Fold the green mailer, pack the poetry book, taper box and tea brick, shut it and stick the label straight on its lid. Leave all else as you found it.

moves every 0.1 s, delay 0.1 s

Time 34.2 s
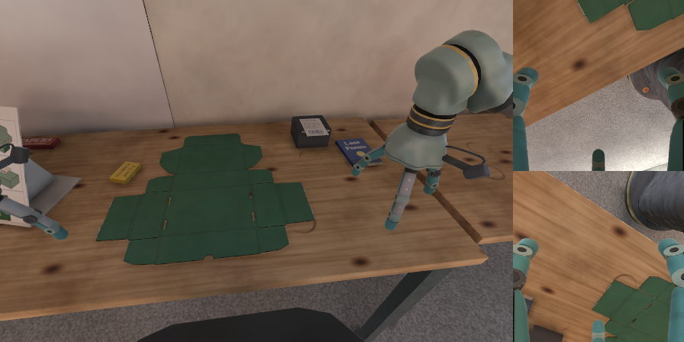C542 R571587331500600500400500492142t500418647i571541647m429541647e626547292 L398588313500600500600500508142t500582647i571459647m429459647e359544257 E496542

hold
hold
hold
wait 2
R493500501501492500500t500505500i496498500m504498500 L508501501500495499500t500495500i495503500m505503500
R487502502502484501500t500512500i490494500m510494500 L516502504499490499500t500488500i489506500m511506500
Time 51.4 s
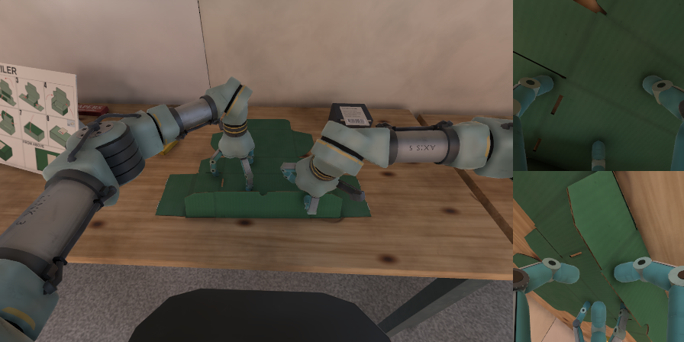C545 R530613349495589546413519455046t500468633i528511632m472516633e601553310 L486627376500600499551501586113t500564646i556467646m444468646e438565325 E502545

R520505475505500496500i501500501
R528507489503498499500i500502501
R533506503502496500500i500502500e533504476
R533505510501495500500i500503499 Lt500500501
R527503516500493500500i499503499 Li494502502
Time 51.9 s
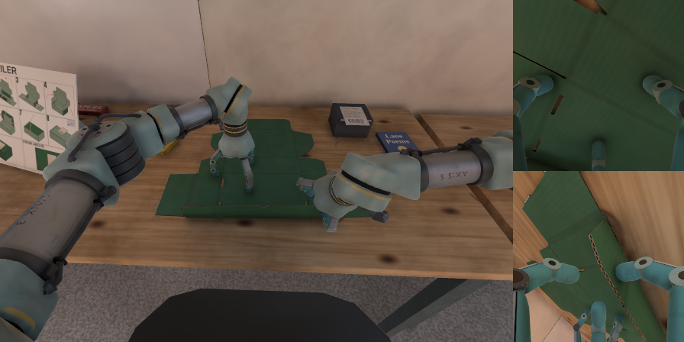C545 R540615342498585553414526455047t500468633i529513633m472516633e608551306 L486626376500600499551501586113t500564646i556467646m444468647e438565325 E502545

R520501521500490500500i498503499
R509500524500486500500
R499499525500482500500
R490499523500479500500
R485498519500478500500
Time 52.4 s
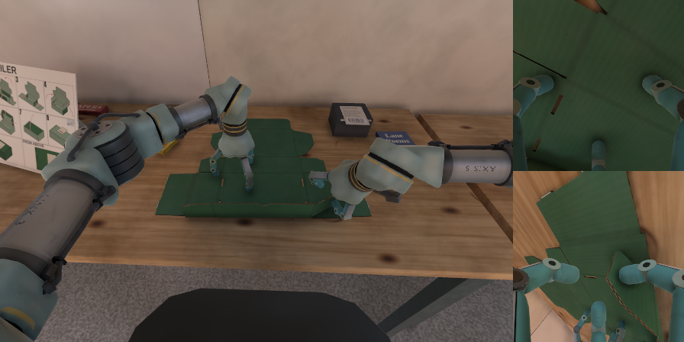C545 R546615351488585552424526440048t500469633i528517633m472516633e617552298 L486626376500600500551500586113t500564647i556467647m444468647e438565326 E502545

R483497516501477500500 Lt500500499m497498500
R482497513501477500500i498498500e497497504
R482496509500477500500 Li493502502
R481494504500477500500 Lt500501500
R480493500500477500500
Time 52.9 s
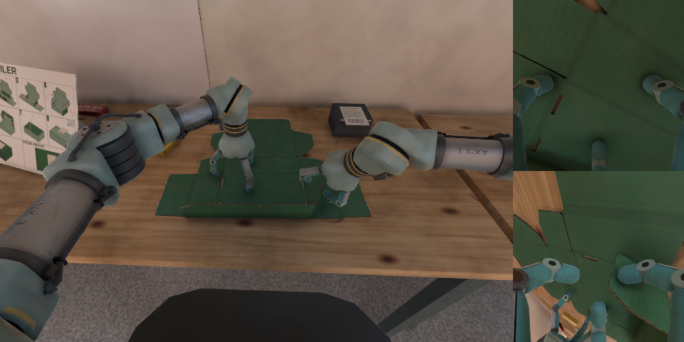C545 R538615357472585545449527418047t500469633i527516633m472516633e616552299 L486627376499600499551501586113t500564646i556467647m444468646e438565325 E502545

R479492498500477500500
R479492496500478500500i499499499
R479492494500478500500
R480494490500477500500
R481494488500477500500 Lt500500501
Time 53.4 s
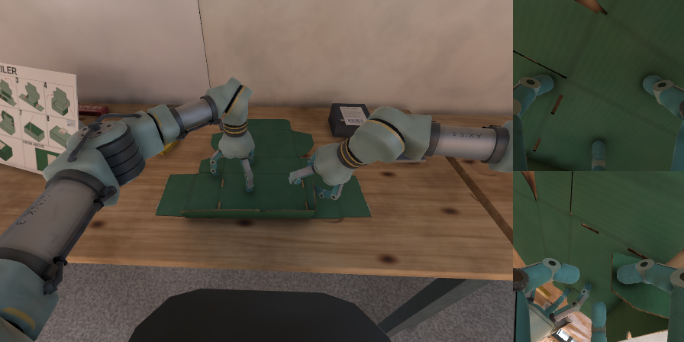C545 R529612355459585533479527406047t500468633i527515632m472516633e614551301 L486627376499600499551501586113t500565646i556468647m444468646e438565325 E502545

R482495485500477500500
R482495484500477500500e492495506
R482497482500477500500i500501500
R482498481500477500500 Lt500501500
R481501478499477500500
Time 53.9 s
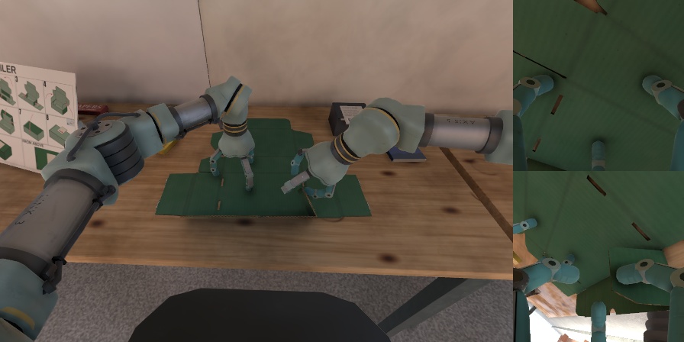C545 R522609348450585517513527405047t500468633i527515632m472516633e611548303 L486626376500600500551500586113t500564647i556467647m444468646e438564325 E502545

R481503476499478500500i500501501
R483506475499482500500i499502501 Li492503501m497498501
R487507477500486500500
R490508480500489500500
R491508482500491500500
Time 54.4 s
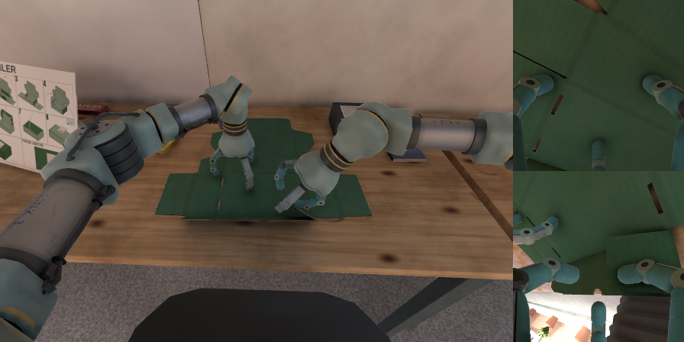C545 R515611337447585502539527412047t500468633i527516633m472516633e608549305 L486626376500600500551500586113t500565647i556468646m444468646e438564325 E502545

R494506488500494500500 Lm497497501
hold
Li492503502
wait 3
Ri501500500
R499501501
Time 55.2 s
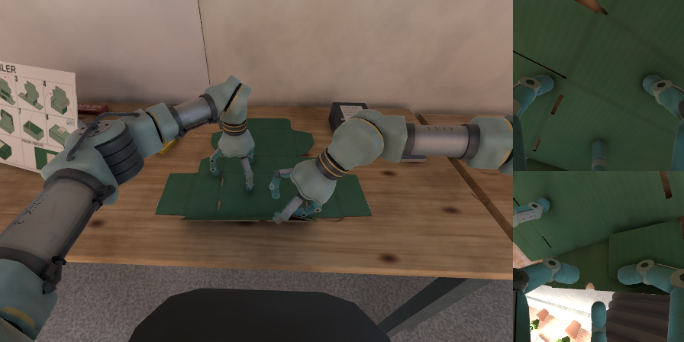C545 R513613333447585499545527415047t500468633i527516633m472516633e608550306 L486626376500600499551501586113t500565647i556468646m444468647e438565325 E502545

hold
hold
hold
R506488514499502500500 Li492503503
R513476529499503500500
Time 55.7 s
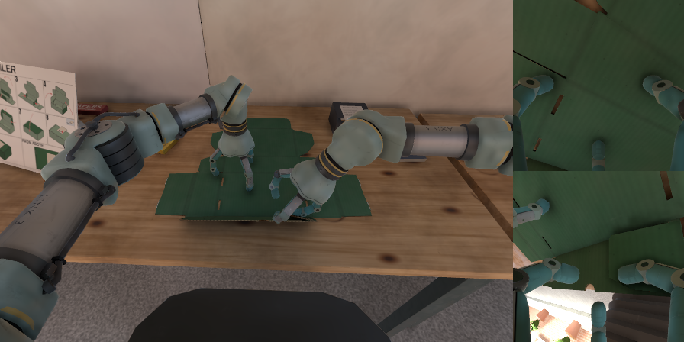C545 R513613334447585499545527415047t500468633i527516633m472516633e607551306 L486626376500600499551501586113t500565647i556468646m444468647e438565325 E502545

R523468540500503499500
R528472541500502498500 Li491503502m497496500
R532484542500501494500
R533497544500500491500
R532507546500500488500
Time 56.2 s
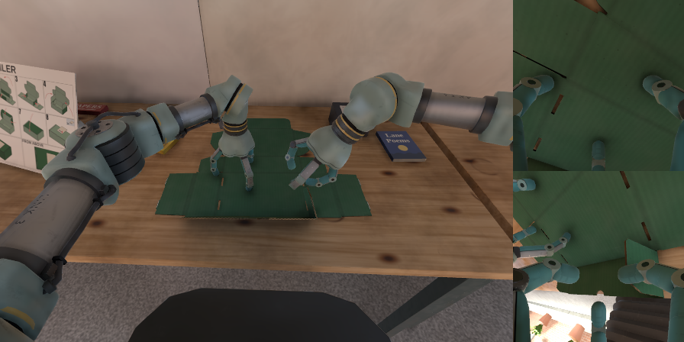C545 R524603350450587500543525413048t500468633i527516633m472516633e608545306 L486626376499600499551501586113t500565647i556468647m444468647e438564326 E502545

R531512547500500488500
R530517546500500487500
R529521545500500486500 Li491503501
R526527544500500484500
R523531542500500484500
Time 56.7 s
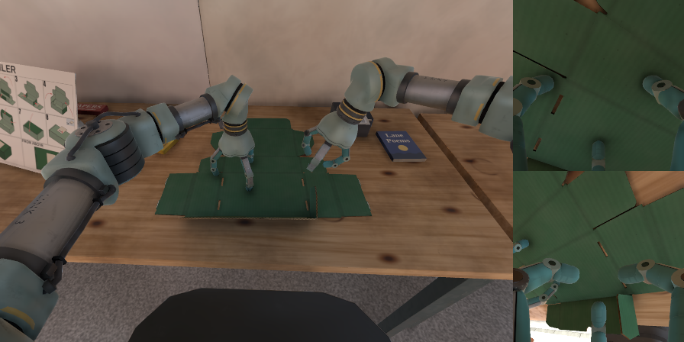C545 R538610370467594500547516413048t500468633i527516633m472516633e598543312 L486626376499600499551501586113t500564647i556468647m444468647e438564325 E502545

R520533539501500484500 Lt500501499
R518533535501500486500
R514530527501500489500
R509527517500501492500 Lt500501500
R505523509
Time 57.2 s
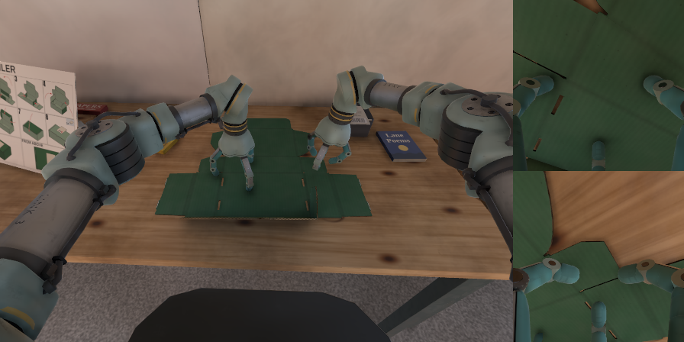C545 R547624385487599499549506413048t500468633i527516633m472516633e579550320 L486626376499600499551501586114t500565646i556467646m444468646e438564325 E502545

R502519503
R500513500 Lt500500501
hold
Ri501500501
hold
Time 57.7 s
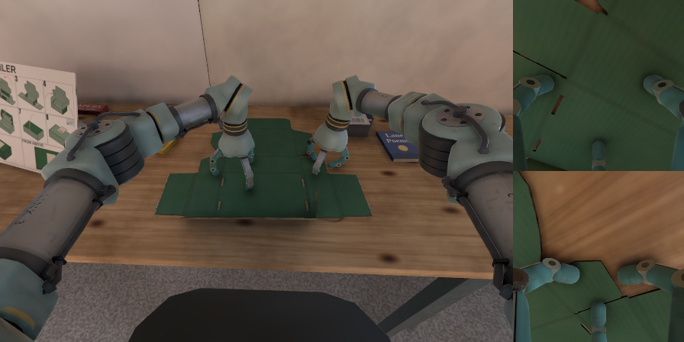C545 R548629387490599500549505413047t500468633i527516632m472516632e574555321 L486626376500600499551501586114t500565647i556468646m444468646e438564325 E502545

hold
R496502500500499500500i501499502
R493501500
R490501500
R490502500m500499500 Lm498496500
R490502500
R490502499 Lt500499500i491503502
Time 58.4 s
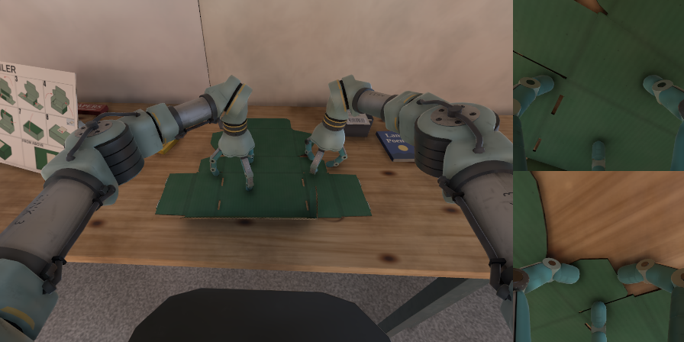C545 R546629387490600500550505413047t500468633i527515632m472516633e572555322 L486626376500600500551501586114t500565647i556468646m444468646e438564325 E502545

Lm498496501
hold
Ri497498501
hold
Ri496497501
R495503498i495497501 Lm498497501
R494504498 Lt500499501i491503503
R493504498500499503500i494496501
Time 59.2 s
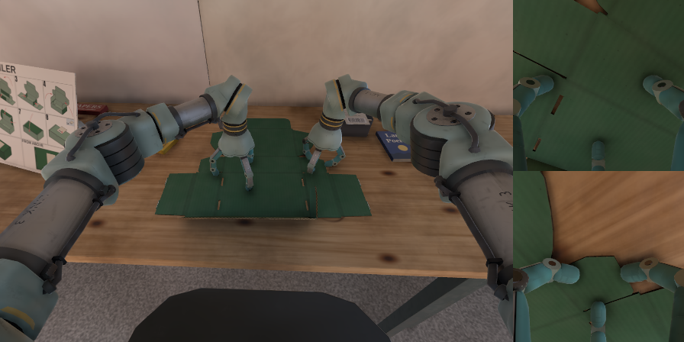C545 R544629388491600501549505413050t500469633i531517633m472515633e570555322 L486626376500600499551501586114t500565646i556467646m444467646e438564325 E502545

R494502498499499509500i493496500 Lm499497501
R495499498499499517500i493495500
R496497498499500523500i492495500
R497496498500500525500i491495499 Lt500499500i495502501m500499501
R497494499500500523500i491494499 Lt500495500i494503501m505503501
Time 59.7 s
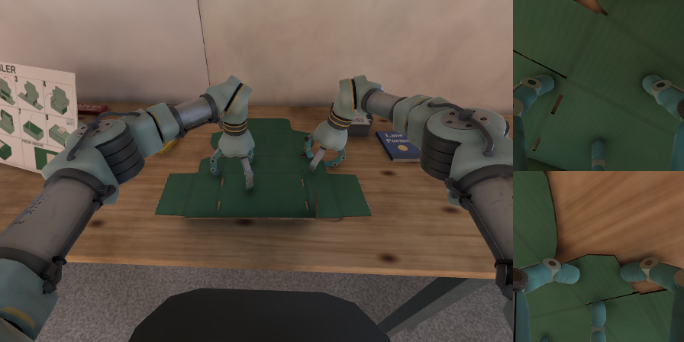C545 R544627388474597500548513413050t500469633i531518634m472515633e575556321 L486626376499600500550501586113t500564647i556468647m444467647e438564326 E502545

R496492498500500521500i490494498 Lt500492500i490506501m510506501
R493488498500499516500 Li490505501
R491484498500499512500i490493497 Lt500494500i491504501m507505501
R487479499i488493496 Lt500497500i493503501m505504501
R482476499 Li494503501m503503501
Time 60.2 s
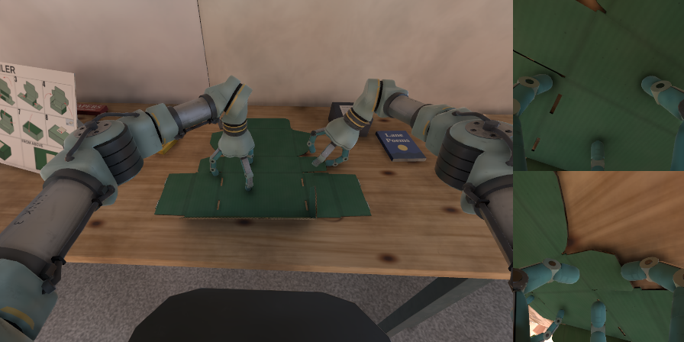C545 R544623388453588501544524413050t500469633i531518635m472515633e582559318 L486626376500600500551500586113t500563646i558467646m445467646e437565325 E502545

R475474498i487492495 Lt500499500i495502501m502503501
R468473498i487492495 Lm502502501
R462478498i488492496 Li496502501m501502501
R459485499 Lt500500501
R461494499499500500500i500500503 Lm500501502
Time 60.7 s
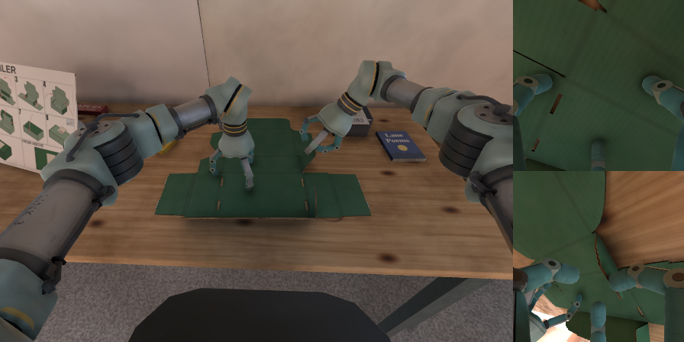C545 R536612388451587500544525414039t500468633i517509626m472515633e581553319 L486626376500600500551500586113t500564646i558468645m445468645e437565326 E502545

R462500499499500498500i504503505 Li497501502
R464507499500500495500i507504506
R465513499500500493500i508505505 Lm500500501
R467517500500500491500i507505504 Li497501501
R470520500500500490500i506504502
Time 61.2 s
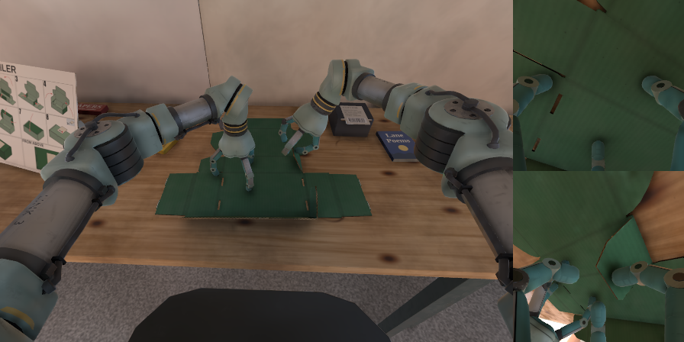C545 R521614387457590500545522414044t500468633i523513632m472515633e572553322 L486626376500600500551500586113t500564647i558468646m445468646e437565325 E502545

R475522500500500490500i505503501
R481523499500500491500
R485523499500501492500
R489519500500500493500
R497498500500500494500
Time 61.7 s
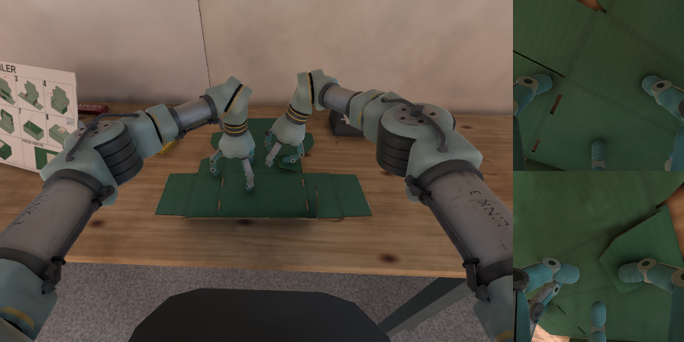C545 R512623387469595500548515413048t500468633i529516634m472515633e558556323 L486626376500600500551500586113t500564647i558467645m445468646e437565325 E502545

R505475499i500501500
R509459492500500497500
R510455484500500497500i500500499
R508461472i499499499
R507468463e544465491
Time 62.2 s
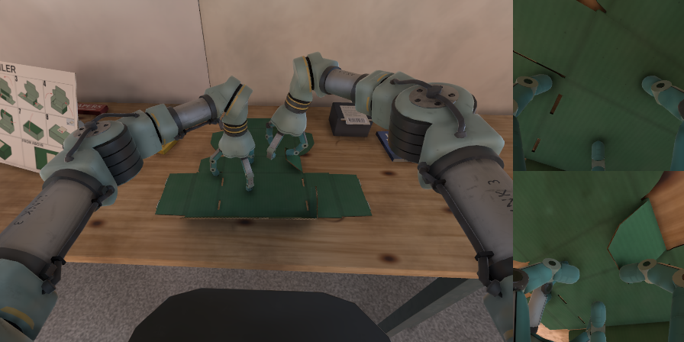C545 R514612384475597500549512414048t500469633i529517633m472515633e560548323 L486626376500600500551500586113t500563647i558467645m445468645e437565325 E502545

R507473456i499499500
R506476456
R504483469
hold
R499498496
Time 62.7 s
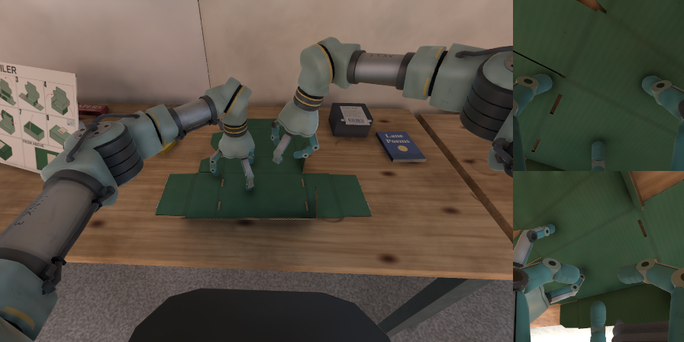C545 R517602368476597501549513414047t500468633i528516633m472515633e579535318 L486626376500600500551500586113t500564647i558467645m445468645e437565325 E502545

hold
hold
R499501491498513498500t500498502i504502505m496503505
R498501483497526496500t500494509i508505512m492505512
R497501475495536495500t500481513i517510512m483510512
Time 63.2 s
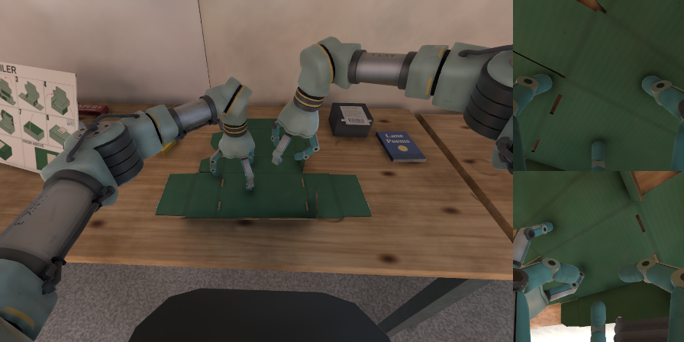C545 R516602366477597500543511410052t500467634i530517636m470517636e580535318 L486626376500600500551500586113t500563647i558467645m445468645e437565325 E502545

R497501474495538495500t500475510i521512508m478513508
R497501474494538495500t500475505i519511503m481511503
R497501474494538495500t500485501
R497501474494538494500
R497502474494538494500
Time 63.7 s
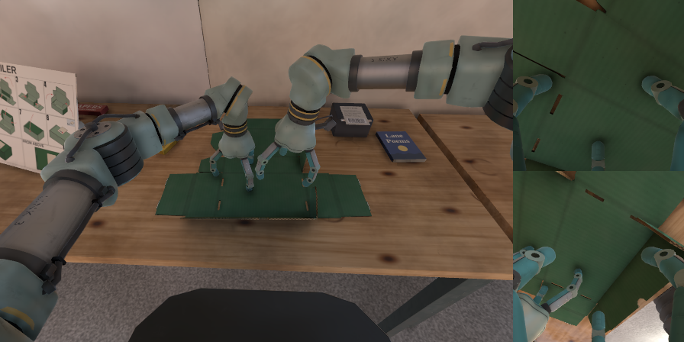C545 R516603355486599504489502401111t500436647i555532647m445532647e582530316 L486626376500600500551500586113t500563647i558467645m445468645e437565325 E502545

R497502474494538494500
R496502474494539495500
R496502474494539495500
R496505475494538495500
R497514477495535495500
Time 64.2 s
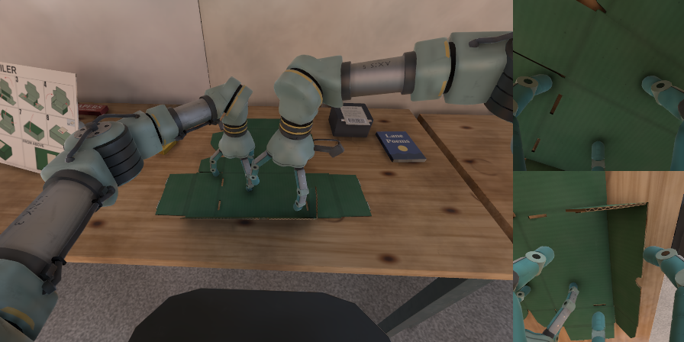C545 R515604344495600501436498423113t500436647i556532647m444532646e580527316 L486626376500600500551500586113t500563647i558467645m445468645e437565325 E502545

R498526480495531495500
R499538490497521497500
R499543502498511498500
R499537517
R500527527
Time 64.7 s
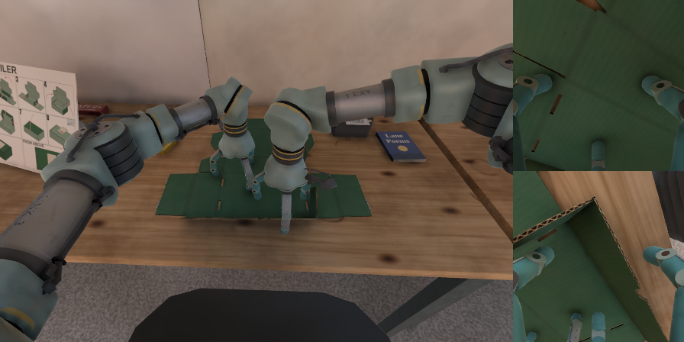C545 R514617339500600496414498450113t500436647i556532647m444532646e577534319 L486626376500600500551500586113t500563647i558467645m445468645e438565325 E502545

R500519530
R500517526
R500517517
R500517509i499499500
R500517503
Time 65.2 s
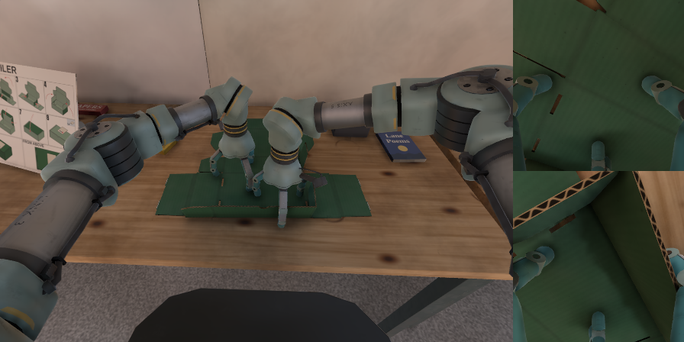C545 R514625349500600496413498450114t500436647i558533646m444532646e573541321 L486626376500600500551500586113t500563647i558467645m445468645e437565325 E502545

R501517501 L498516497
R501518500i498499501 L498509499
Ri497499501m498500501 L499500500
L499489500t500499500
Rm497500502 L499481500
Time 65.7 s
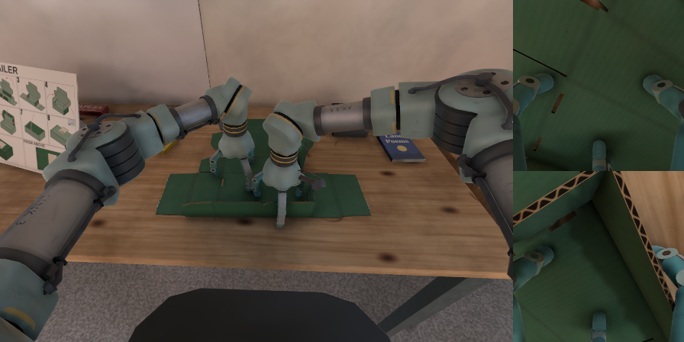C545 R514626350500600499413499450113t500435646i556532647m446533645e573543322 L486626377500600499551501586112t500565647i557469646m445469646e438565326 E502545

Rt500500501m496499502 L499480501i500499500m499499500
Rm494499502 L500488500t500501500
hold
Rm493499501 L500499501
Rt500501501m492499501
Rm491499501 L498497500t500495500i496502500m504502500e499501500
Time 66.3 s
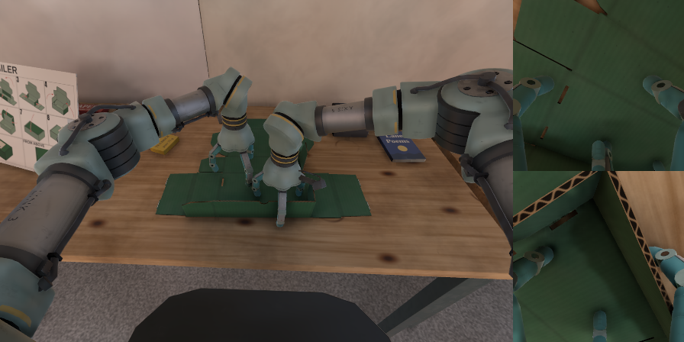C545 R514626350499600500413499450111t500435646i555532647m448533646e573543321 L486621376500600500551500586113t500565647i556468646m444468646e437561326 E502545

L490482496t500487500i489506500m511506500e486494498
Rm490499501 L480466490500499500500i489506500m511506500
Ri500499500m489499501 L471455485502494498500i489506500m511506500
Rt500501501 L469456480503488496500t500496500i489506498m511506498
Rm488499500 L473468477505479494500t500497500i489506495m510506495
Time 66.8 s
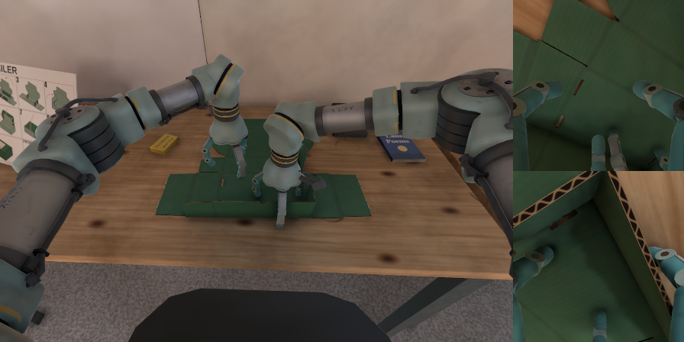C545 R514626350499600500413499450111t500435646i555532647m447532647e573543321 L481612373500600501549499587088t500552647i545474646m456474646e429557325 E502545

Rm487499499 L479481476507473492500t500495500i490506491m510506491
Rt500502501i500500499 L484492476508468491500t500491496i490506488m510506488
Rm487500499 L486497477509467490500t500488492i496503494m504502494
L488498477509467490500t500488490i497502496m503502496
Ri501501500 L488499477509467490500t500490492e472525483
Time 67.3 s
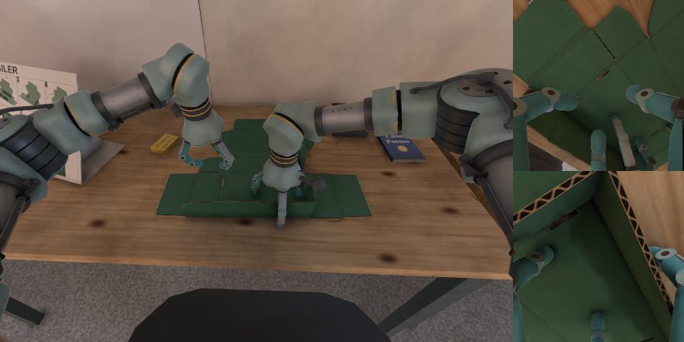C545 R514626350500600500413500450114t500435647i555531646m441532646e573543321 L472602363509599514512485598055t500541643i528483634m471483635e409560319 E502545

Rm495500500 L489498477508467490500t500492498i493504496m507504496e473519483
Rm497499500 L488499478508466490500t500503503i500500499m501500499e475511484
Rm499499501 L489498478509467490500t500501500e476502485
Ri497499501m500501501 L489499477509467490500t500498496i499500500m500500499e477496486
Rt500505501i492496501m508498502 L490499477509467490500t500493496i492505496m508505496e482491489
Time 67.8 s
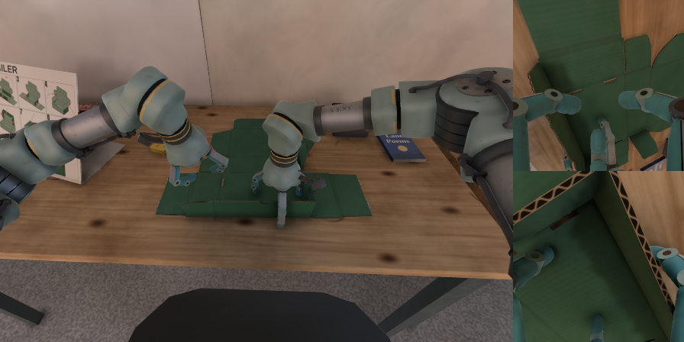C545 R514626350500600501413501450118t500435647i557532646m438533646e573542322 L466601354512594533461473588047t500534638i526485632m474485632e397566312 E502545

Rt500506501i490495501m511496502 L489500477508467490500t500499497i501500500m499500500e484485491
Rm511496502 L490507478508468490500e487486493
Rt500507501i495497501m511495502 L491514480508470491500i505497502e491490496
Ri496498500m511494502 L494523485506478493500e497495498
Ri498499500m509495502 L497527492503487496500e500494500
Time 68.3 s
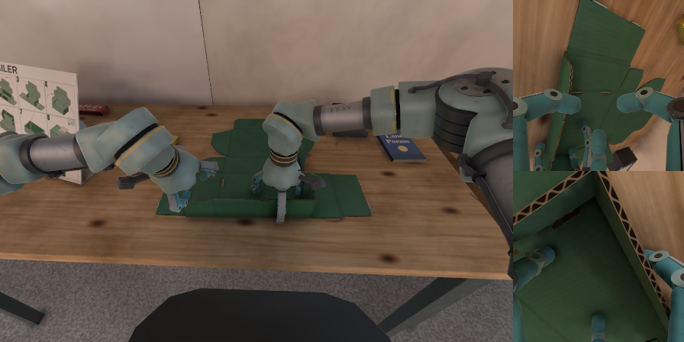C545 R514626351500600501413501451109t500437646i548528647m440534646e573542321 L462603344505586550422472556045t500531633i526485632m474485632e390562307 E502545

Ri499500500m508496502 L499530497e501490501
Rt500504500i501501500m507497501e496509502 L500529502e500489502
Ri502501500m506497501 L498521512500502500500e496494498
Rt500503501i503502500m505497502 L497510523500506500500e494499495
L498502529500511500500e492500493
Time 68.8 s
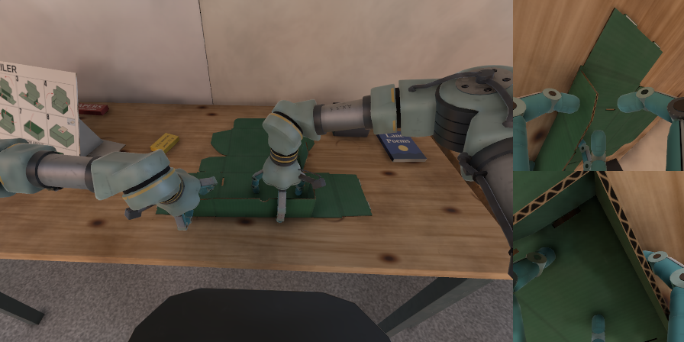C545 R514626351500600501413500450108t500437646i547527647m441534645e573542321 L461615343502585553415473546046t500532633i527485632m473485632e390558307 E502545

Rt500502501i502501500m504498502 L503500529500516500500e491503493
L509499526500519500500
L512499523500522500500
Ri501501500 L515499519500523500500
L516498515500523500500i499501500
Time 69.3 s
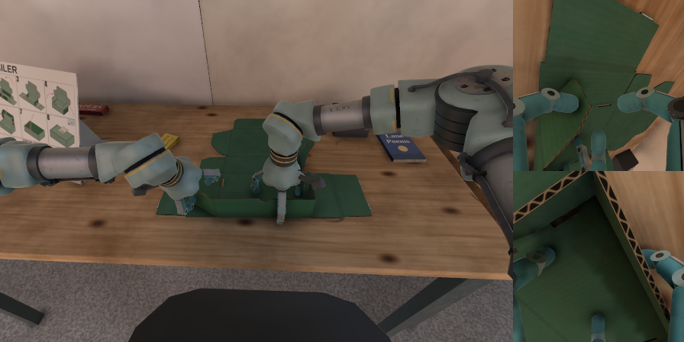C545 R514626351500600501413500450110t500437646i550529647m441533645e573542321 L462616354514585551428473564047t500532633i528484632m473485632e387559305 E502545

L518497511500523500500
L519496508500523500500
L521495506500523499500
Ri501500500 L521495503500523500500
L522494500500523500500i498500500e507495506
